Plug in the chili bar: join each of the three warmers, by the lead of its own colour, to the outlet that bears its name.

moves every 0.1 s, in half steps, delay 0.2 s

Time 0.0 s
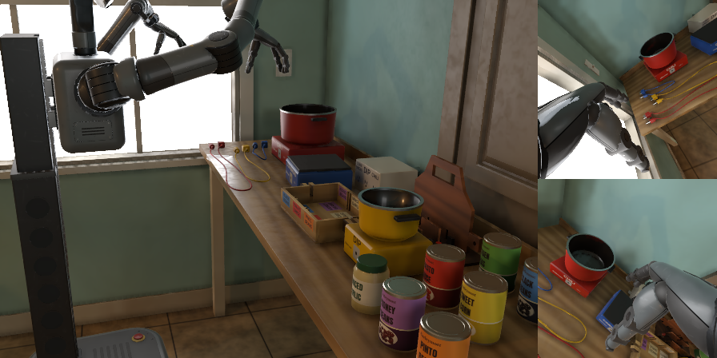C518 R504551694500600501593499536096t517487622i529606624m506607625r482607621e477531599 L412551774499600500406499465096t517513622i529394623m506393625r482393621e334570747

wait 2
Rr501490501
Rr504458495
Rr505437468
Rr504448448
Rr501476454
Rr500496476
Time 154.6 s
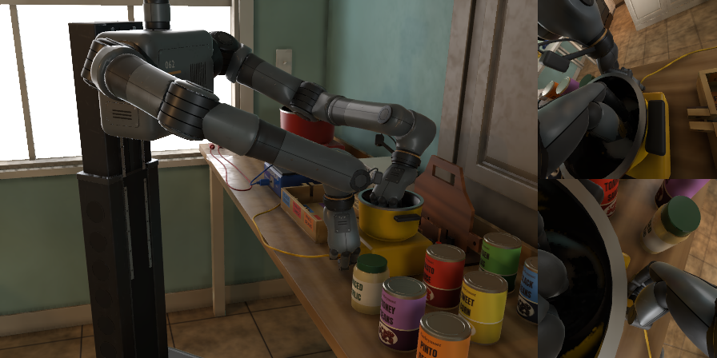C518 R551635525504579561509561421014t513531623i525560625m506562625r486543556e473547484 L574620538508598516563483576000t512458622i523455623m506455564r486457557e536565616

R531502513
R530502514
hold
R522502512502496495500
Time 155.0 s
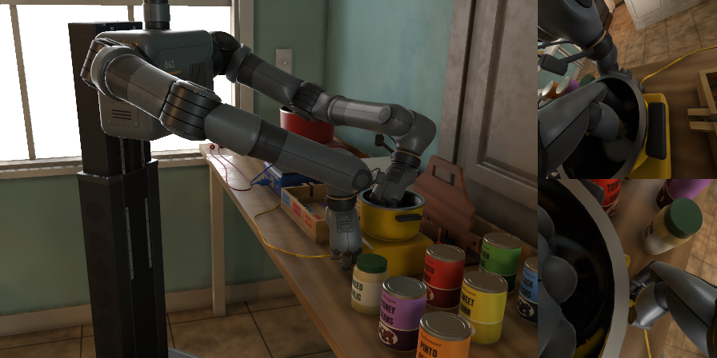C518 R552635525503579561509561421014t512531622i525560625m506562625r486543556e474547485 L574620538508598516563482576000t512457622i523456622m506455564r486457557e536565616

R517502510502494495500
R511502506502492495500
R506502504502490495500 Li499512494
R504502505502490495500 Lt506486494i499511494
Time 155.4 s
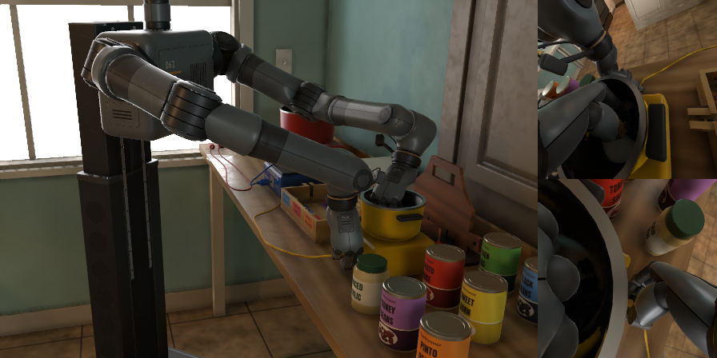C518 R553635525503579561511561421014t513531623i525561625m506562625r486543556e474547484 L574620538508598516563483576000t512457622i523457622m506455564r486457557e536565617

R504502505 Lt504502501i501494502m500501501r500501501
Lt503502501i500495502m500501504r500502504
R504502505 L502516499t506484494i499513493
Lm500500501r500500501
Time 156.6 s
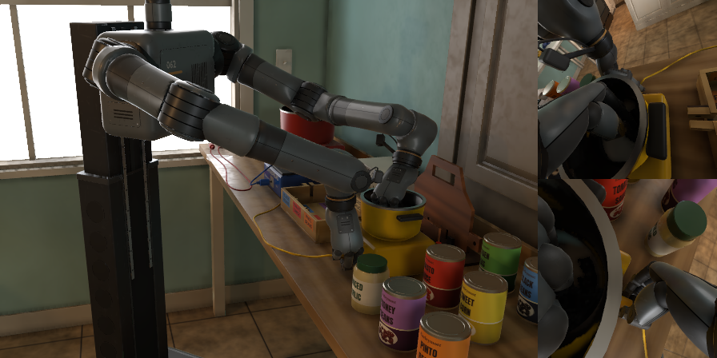C518 R552635525503579562513561422014t514531623i525561625m506561625r486543556e473547484 L574620538508598516562483576000t512455622i523457622m506455564r486457557e536565616

R522502510 Lt505503501i501493502m500501502r500501502
R524502511501502497500 L503516503t504502501m500501505r500502505
Lt504501501m500501507r500501507
R522502512 L507516506t507480492i499514493m500500504r500501503
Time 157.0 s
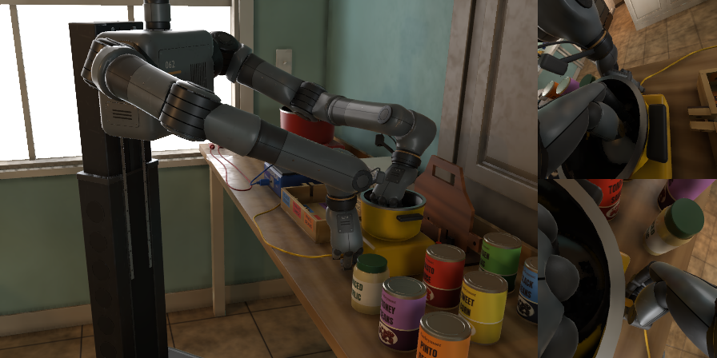C518 R553635525504579561509561421014t513531623i525560625m506562625r486543556e474547485 L574620537508598516563483576000t511458623i523454623m506456566r487458559e536565616

Lm500500498r500499498
Lm500500497r500500497
Lt507484494m500500497r500500497
Lm500500497r500499497
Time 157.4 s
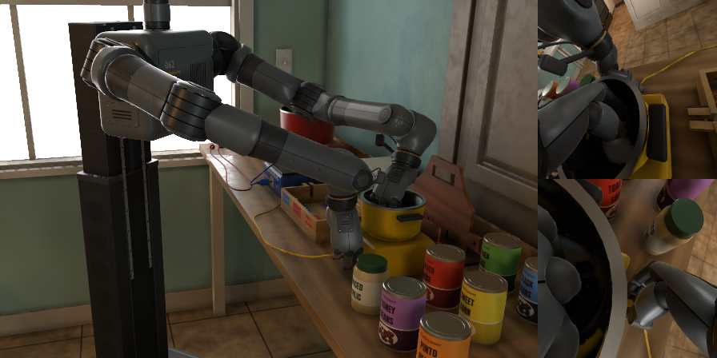C518 R553635526504579561509561421014t512531623i525560625m506562625r486543556e474547485 L574620538508598516563482576000t511454621i523458621m506456568r487459561e536565617

R525502513 Lr500499498
Lm500500497r500499498
R525502513 L504516500i499509495m500499498r500499499
Lt507489496i500506497m500499497r500499498
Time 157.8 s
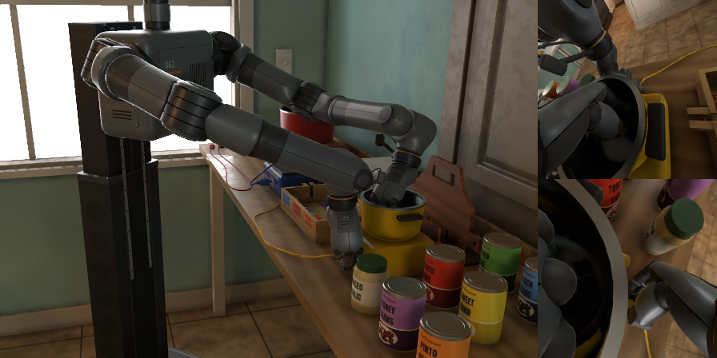C518 R553635526504579561509561421014t512531622i525560625m506562625r486543556e474547485 L574620538508598516562482576000t511454621i523459621m506456565r487458557e536565617

R524502511 Lt505496499i500499500r500499498
R522502510 L504516498t505498500i500497502m500500499r500500499
R516502508502494495500 Lt505490497i499505498m500501502r500501502
R511502506502490495500 Lt506484493i499512494
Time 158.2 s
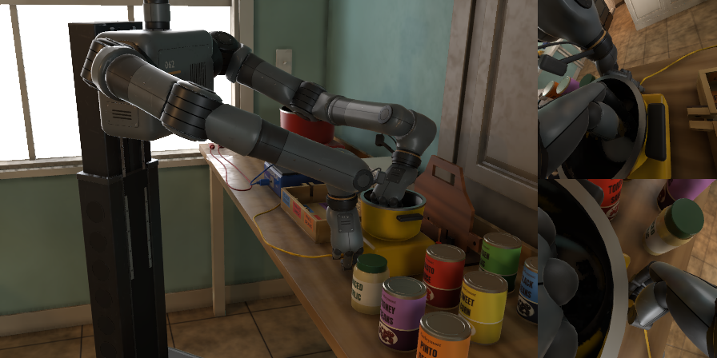C518 R553635525504579561509561421014t512531622i525560625m506562625r486543556e474547485 L574620538508598516563483576000t511455622i523456622m506455563r486457555e536565616

R506502504502490495500 Lt504490496i499506497m500500501
R504502505502492495500 Lt503505501i501491503m500501504r500501503
R504502505501492497500 Lt502506502m500501507r500501505
R504502505 Lt503495498i500503499m500501503r500500502
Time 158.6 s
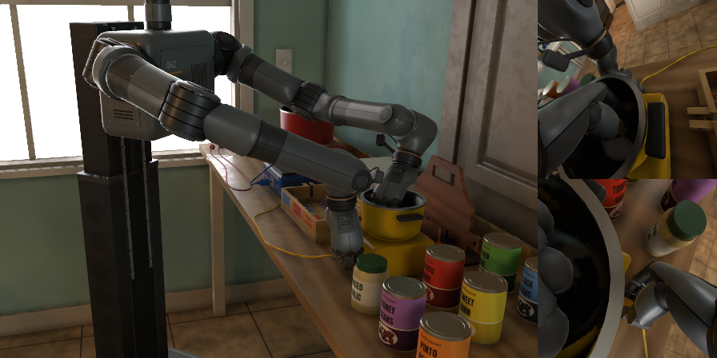C518 R552635525502579562515561422014t515531623i525561625m506561625r486543556e473547483 L574620538508598516562483576000t512454621i523455623m506456566r487458559e536565617

R504502505501498497500 L503516501t504487495i499511495m500499499r500500499
Lt505485494i499512494m500500497
Lt504499501i500498501m500500498r500500499
Lt504500501i500496502m500500501r500500501
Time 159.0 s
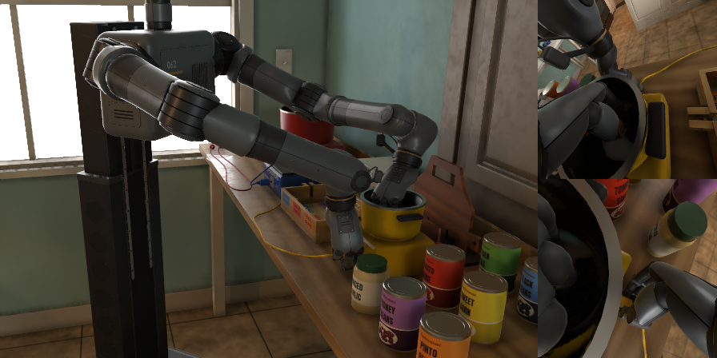C518 R552635525502579562516561422013t515531623i525561625m506561625r486543556e472547483 L574620538508598516562483576000t512453621i523458622m506456567r487459559e536565616

Lt504502501i500495502m500500503r500500503
Lt504504502i501494502m500500505r500501505
Lm500500505r500501505
R506502504 L503516503t504502501i500496501m500500504
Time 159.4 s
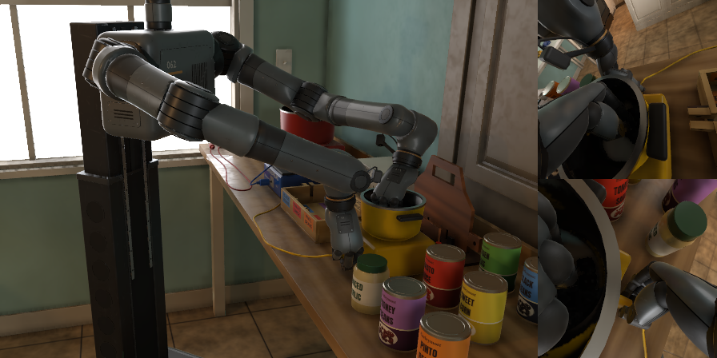C518 R552635525502579562516561422013t515531623i525561625m506561625r486543556e472547483 L574620537508598516563483576000t512455622i523455623m506456570r487459562e536565616

Rt507545474m500477487 Lt505503502i501495502m500500503r500500502
R509502505500500500500
R511502506500504500500 Lr500500501
R514502507500506500500 Lm500500501
